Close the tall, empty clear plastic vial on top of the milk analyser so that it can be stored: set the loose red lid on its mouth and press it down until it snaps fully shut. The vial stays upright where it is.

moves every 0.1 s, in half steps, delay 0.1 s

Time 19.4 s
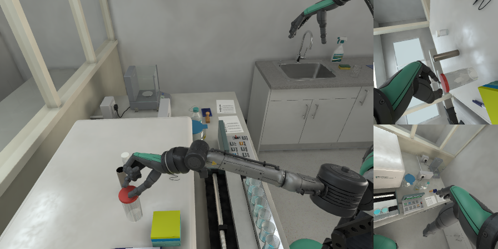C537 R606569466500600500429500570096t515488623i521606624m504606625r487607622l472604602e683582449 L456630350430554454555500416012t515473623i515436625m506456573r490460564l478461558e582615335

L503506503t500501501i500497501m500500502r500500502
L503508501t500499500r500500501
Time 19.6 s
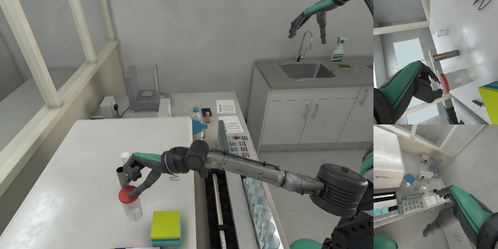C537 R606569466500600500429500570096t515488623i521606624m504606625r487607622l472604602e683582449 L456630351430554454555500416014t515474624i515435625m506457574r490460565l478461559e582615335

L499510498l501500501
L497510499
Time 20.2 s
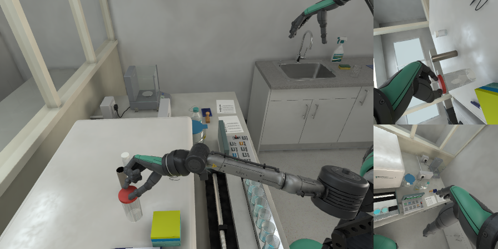C537 R606569466500600500429500570096t515488623i521606624m504606625r487607622l472604602e683582449 L456632351429554454555500416014t514474624i515433625m506456574r490460566l479461560e582616334

L494526496
L492528495t503501501
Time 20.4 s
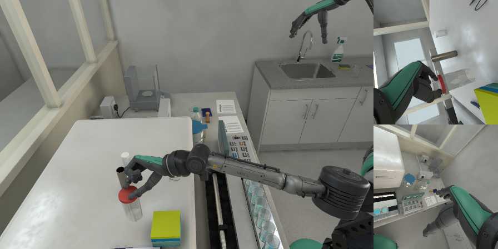C537 R607569466500600500429500570096t515488623i521606624m504606625r487607622l472604602e683582449 L456632351429553454555501416013t513473624i515433625m506456574r490460566l479461560e582616334

L492532495t504501501
L491536493t505501501
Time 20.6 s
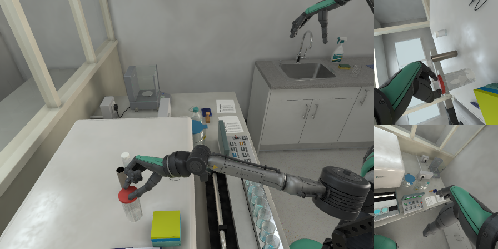C537 R607569466500600500429499570096t515488623i521606624m504606625r487607622l472604602e683582449 L456632351429553454555501416013t512473624i515433625m506456574r490460566l479461560e582617334

L491506499499500498500t506501501
L491506499499500498500t507501501
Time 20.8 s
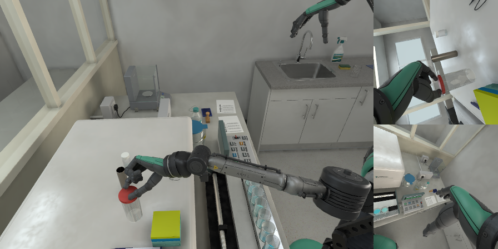C537 R608569466500600500429499570096t515488623i521606624m504606625r487607622l472604602e683582449 L456633351428552454555502416013t512473624i515433625m506456574r490460566l479461560e582617333

Lt506501500
hold
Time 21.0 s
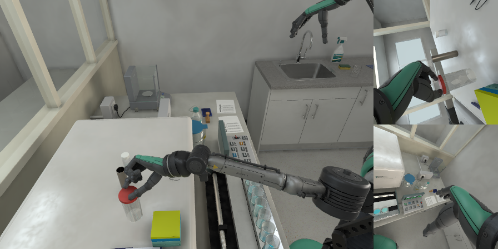C537 R607569466500600500429499570096t515488623i521606624m504606625r487607622l472604602e683582449 L456632351428552454555502416014t514474625i515433625m506456574r490460566l479461560e582617333

L499508498t507499500
Lt507499500
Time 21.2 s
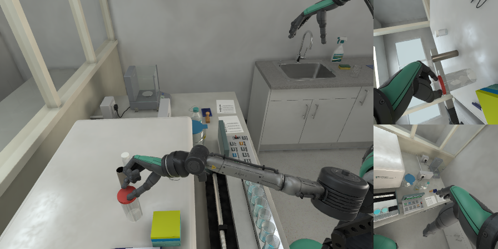C537 R606569466500600500429500570096t515488623i521606624m504606625r487607622l472604602e683582449 L455632351428552454555502416015t513475625i515433625m506456574r490460566l479461560e582616333

Lt507500500i500497501
L495504498
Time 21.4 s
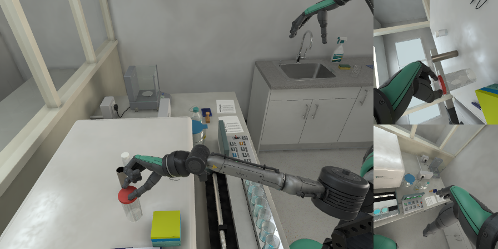C537 R607569466500600500429500570096t515488623i521606624m504606625r487607622l472604602e683582449 L455632351428552454555502416015t514475625i515433625m506456574r490460566l479461560e582617334

L495498498i500497500
L496490500t506500500
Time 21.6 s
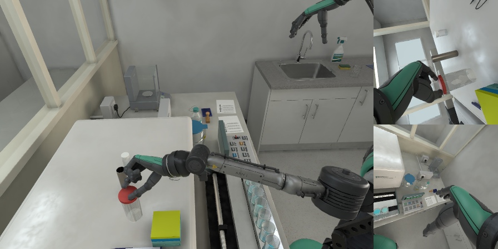C537 R607569466500600500429500570096t515488623i521606624m504606625r487607622l472604602e683582449 L455632351428552454555501416017t515476625i515431626m506456574r490460566l479461560e582616334

L500478500t505501499
L509464501t503507500i500494500
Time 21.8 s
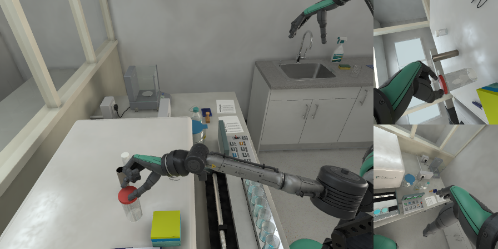C537 R606569466500600500429500570096t515488623i521606624m504606625r487607622l472604602e683582448 L455631351429553454555501416017t517476625i515430626m506456574r490460566l479461560e582616334

L523450500t497512500i500489500
L551446498t495516500i500485500
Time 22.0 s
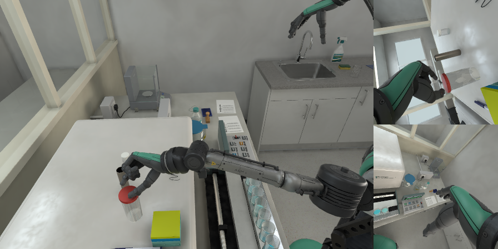C537 R606569466500600500429500570096t515488623i521606624m504606625r487607622l472604602e683582448 L455628351429553454555501416020t521477624i515429625m506456574r490460566l479461560e582615335

L576452497t495516500i500485500
L590462496
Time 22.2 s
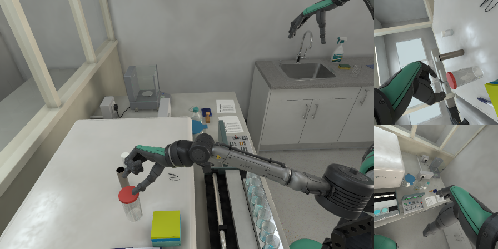C537 R606570466500600500429500570096t515488623i521606624m504606625r487607622l472604602e683582449 L460622351429553454555501416033t518486625i515420626m506456574r490460566l479461560e585613330

L592472495
L578482498
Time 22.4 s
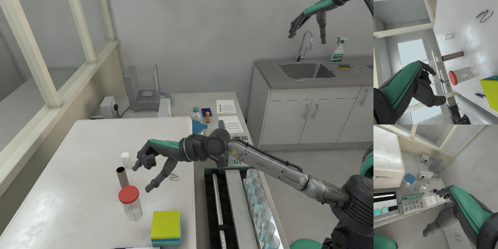C537 R606569466500600500429500570096t515488623i521606624m504606625r487607622l472604602e683582449 L469618350428553454554502416046t516495625i515411626m506456574r490460566l479461560e590614320

L558490500
L530496501
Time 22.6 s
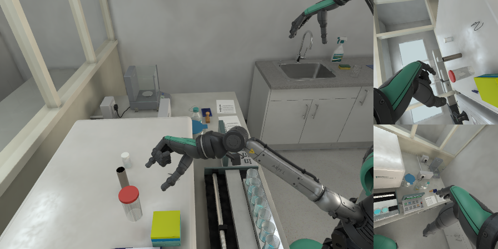C537 R606569466500600500429500570096t515488623i521606624m504606625r487607622l472604602e683582449 L478616350428552455554502416049t515497624i515410626m506456574r490460566l479461560e592619314

hold
hold
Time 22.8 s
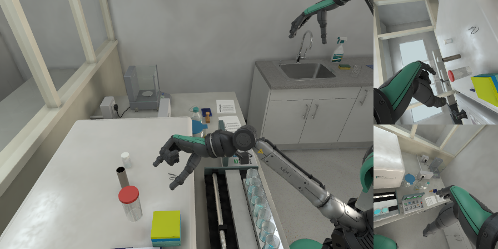C537 R606569466500600500429500570096t515488623i521606624m504606625r487607622l472604602e683582448 L482615350428553455554502416049t515498624i515410626m506456574r490460566l479461560e593622311

L502500499
hold
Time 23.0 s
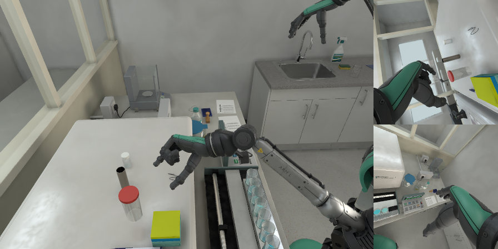C537 R606569466500600500429500570096t515488623i521606624m504606625r487607622l472604602e683582449 L482615351428553454554501416049t515498624i515410626m506456574r490460566l479461560e593622311

hold
hold
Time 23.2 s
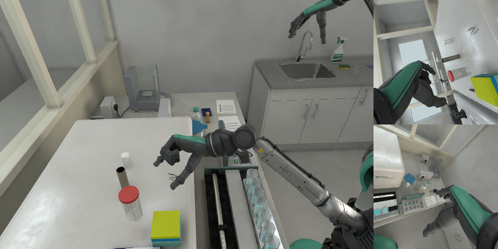C537 R606569466500600500429500570096t515488623i521606624m504606625r487607622l472604602e683582449 L482615350428553454554501416049t515498624i515410626m506456574r490460566l479461560e593622311

hold
hold
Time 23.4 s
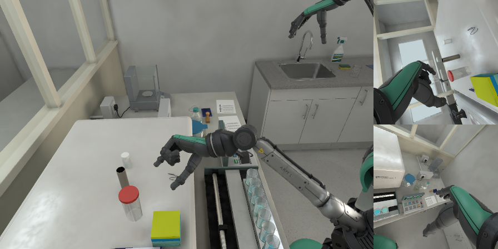C537 R606569466500600500429500570096t515488623i521606624m504606625r487607622l472604602e683582449 L482615350429553454554501416049t515498624i515410626m506456574r490460566l479461560e593622311

hold
hold
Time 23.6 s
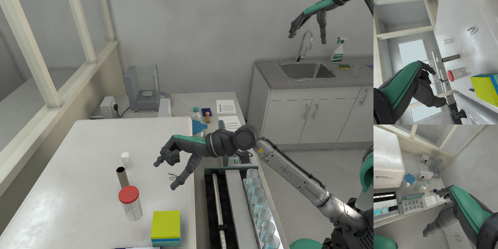C537 R606569466500600500429500570096t515488623i521606624m504606625r487607622l472604602e683582448 L482615350429553454555501416049t515498624i515410626m506456574r490460566l479461560e593622311

hold
hold
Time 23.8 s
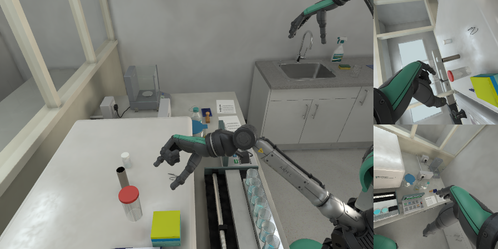C537 R606569466500600500429500570096t515488623i521606624m504606625r487607622l472604602e683582449 L482615350429553454555501416049t515498624i515410626m506456574r490460566l479461560e593622311

hold
hold
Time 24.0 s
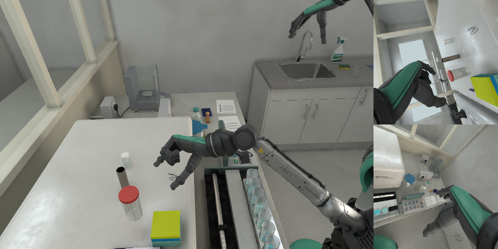C537 R606569466500600500429500570096t515488623i521606624m504606625r487607622l472604602e683582449 L482615350429553454555501416049t515498624i515410626m506456574r490460566l479461560e593622311

done
